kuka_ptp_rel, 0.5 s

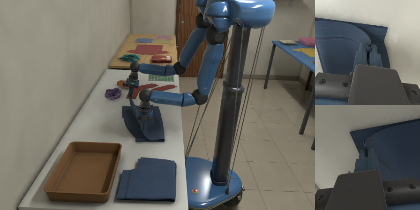R joints -6 18 81 -1 -89 96, 584 -170 111, 18 0 -98, -98 1 -18, 4. L joints 5 3 96 0 -96 85, 465 248 82, 5 0 -100, 100 0 5, 9. Torso joints 787. Base. Camera 390 1632 950, 0 -89 -45, -100 0 2

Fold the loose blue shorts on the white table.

R: PTP_REL {A1 0.04, A2 1.47, A3 -3.95, A4 -0.07, A5 1.71, A6 0.01}
R: GRIP(1.0)
L: PTP_REL {A1 -0.27, A2 1.48, A3 -3.11, A4 -0.35, A5 0.15, A6 0.24}
L: GRIP(4.8)
